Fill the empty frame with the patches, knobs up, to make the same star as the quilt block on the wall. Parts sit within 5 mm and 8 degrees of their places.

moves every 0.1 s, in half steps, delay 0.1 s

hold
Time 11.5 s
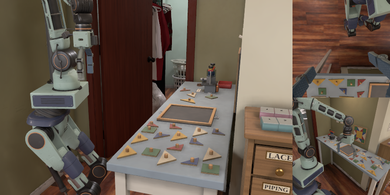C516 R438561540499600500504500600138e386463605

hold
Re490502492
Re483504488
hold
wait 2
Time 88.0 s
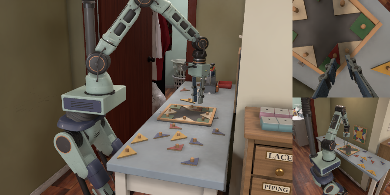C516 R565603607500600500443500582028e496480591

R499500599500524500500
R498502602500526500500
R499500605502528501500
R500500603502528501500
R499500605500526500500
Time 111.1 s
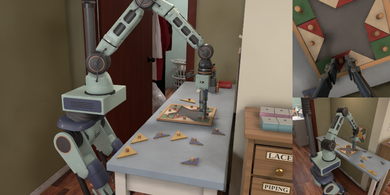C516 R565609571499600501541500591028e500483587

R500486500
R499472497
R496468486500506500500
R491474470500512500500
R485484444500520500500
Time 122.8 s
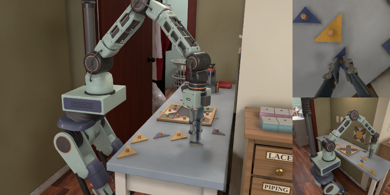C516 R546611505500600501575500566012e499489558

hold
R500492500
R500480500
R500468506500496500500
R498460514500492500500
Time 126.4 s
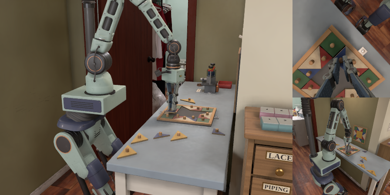C516 R530605583499600501433499575012e474468585

R502512501
R500516500
R498516499
R498512499
R497508501
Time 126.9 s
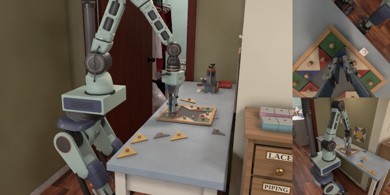C516 R530608583499600501434499575012e477469585

hold
hold
hold
R500500500500500500516
hold
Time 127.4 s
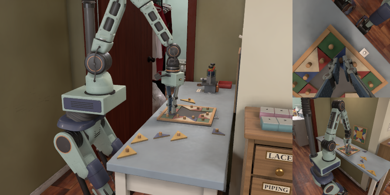C516 R530609583499600500433499575012e477469584

hold
hold
R500492500
R500478500
R497470491500504500500
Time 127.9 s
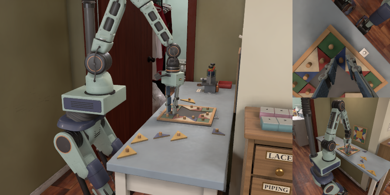C516 R530609583499600500434499575028e477469585

R493470477500508500500
R488480458500516500500
R483490437500524500500
R477498417500530500500
R472500405500534500500
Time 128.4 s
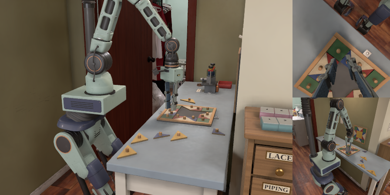C516 R527602574499600501443499582028e470467583

R472500400500536500500
R472500400498536499500
R472500400497536501500
R470500398497536501500
R471502402499536502500
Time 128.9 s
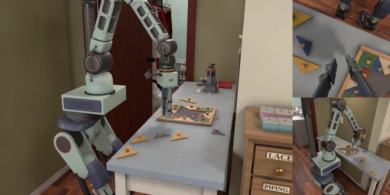C516 R521602548500600501472499596028e470467577

R474500407500534500500
R476506419498530499500
R481516437497522501500
R487524456497516501500e526516479
R493528470498510499500
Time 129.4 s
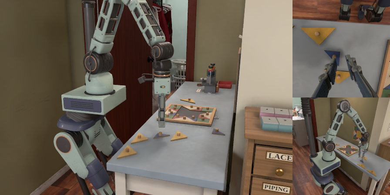C516 R514604525499600501501499600028e473470568

R496528486498504499500
R499526496
R500516500
R499508502
hold
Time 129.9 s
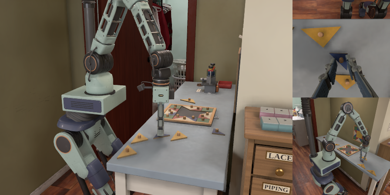C516 R513611521500600501506499600028e478473564

hold
hold
R500498500500500500472
hold
hold
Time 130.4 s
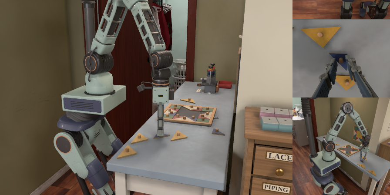C516 R513611521500600500506500600022e478473564

hold
hold
hold
R500494500
R500480500
R504468506
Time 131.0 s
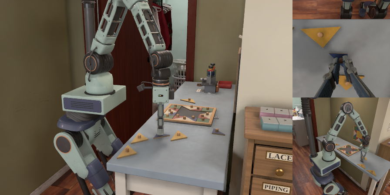C516 R513610521500600500506500600012e478473564

R512462514
R526462530
R539470547
R552482559
R564492569
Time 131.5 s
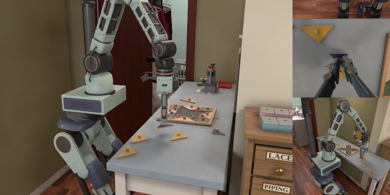C516 R518601527500600500506500600012e474470571

R568498575
R569500579502498501500
R567500579
R567502577501498498500
R567502577
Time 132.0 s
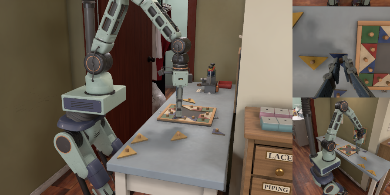C516 R536600547499600500505500600012e479471577

R567500577
R567500577
R569500578
R567500577500498500500
R567500577
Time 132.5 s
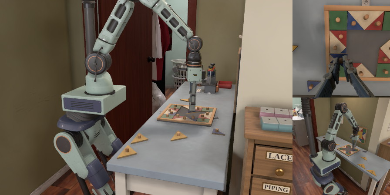C516 R553600568499600500504500600012e488474584

R563502571
R556504560
R542508545
R527512532
R513518517
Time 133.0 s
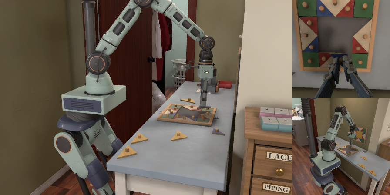C516 R569601586498600499504501600012e498481590

R506520506501498498500
R500518500
hold
hold
hold
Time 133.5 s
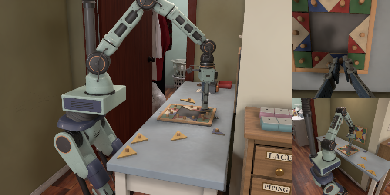C516 R570606589499600500503500600012e501483591

R501506498
R501512498
R500516500
R500514500
R502512501
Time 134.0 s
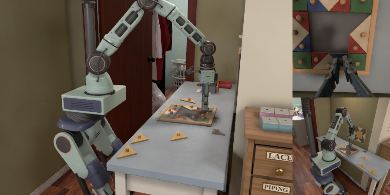C516 R570608588499600500503500600012e502484591

R503508499
R502504501
hold
hold
R500500500500500500516
hold
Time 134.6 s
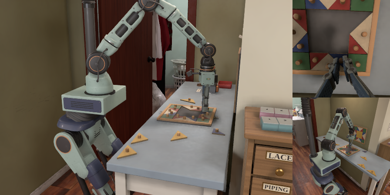C516 R571609588499600500503500600012e503484591

hold
hold
hold
hold
R500492500
R500478500
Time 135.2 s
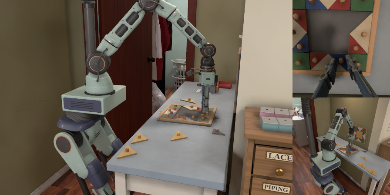C516 R571609588499600500503500600028e503484591

R501470492500502500500
R501470479500504500500
R499478458500508500500
R499490439500510500500
R501500420500514500500
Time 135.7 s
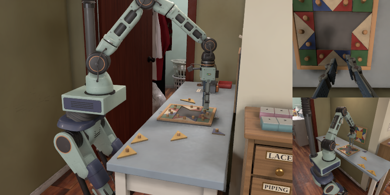C516 R571603584499600500506500600028e500482589

R500502410502516501500
R500500405500518500500e510510470
R500500403500518500500e509512471
R502500406500518500500
R501502401500518500500
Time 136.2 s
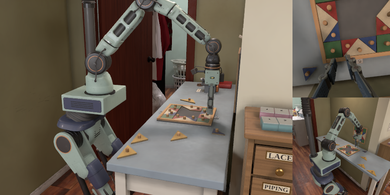C516 R572603560499600501521500598028e502484581

R502500406498518499500
R500500410498516499500
R500504424500514500500
R499516439500512500500
R502524456498508499500
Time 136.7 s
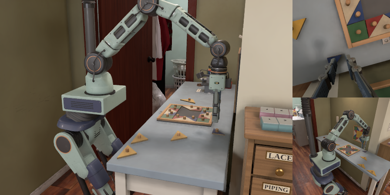C516 R572603536499600501536499593028e505489570

R500528475498504499500
R500528487
R499524496500502500500
R502516501
hold
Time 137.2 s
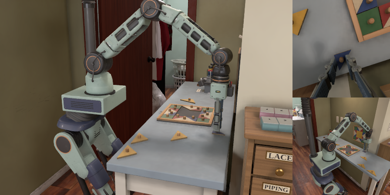C516 R572610529499600501540500592028e508494566

R500502500
hold
hold
R500500500500500500472
hold
hold
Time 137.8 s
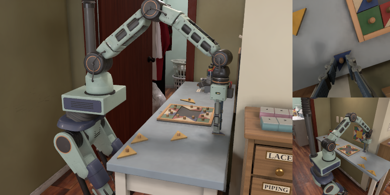C516 R572611529499600501540500592027e509495566

hold
hold
hold
R500492500
R500480500
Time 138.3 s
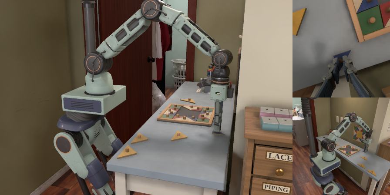C516 R572611529499600501540500592011e509495566

R498468508
R493462521
R489462539
R483468558
R477482577500498500500
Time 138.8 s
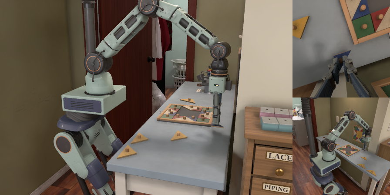C516 R571603533499600501540500592011e505489570

R472492592
R469498599
R469500601
R469500601501498503500
R471500602
